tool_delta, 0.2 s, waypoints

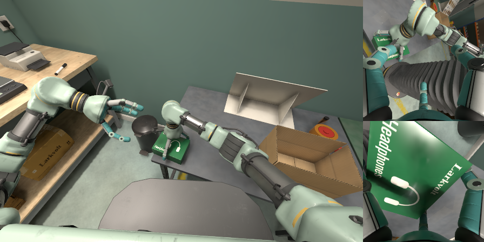R -38 656 401, 0 100 0, 40 0 92, 142, tips 0 -110 128, 64 36 146, -65 37 147. L -170 386 326, 87 50 -1, 50 -87 -1, 122, tips 0 69 147, 60 -35 147, -60 -35 147. Base. Head 3 50. Camera 686, 0 77 64, 100 0 0

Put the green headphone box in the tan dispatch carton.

R500500500500500500494t500519514i501500500m501498501 L500500500500500500499t500500500i500500500m501500500 B500500500
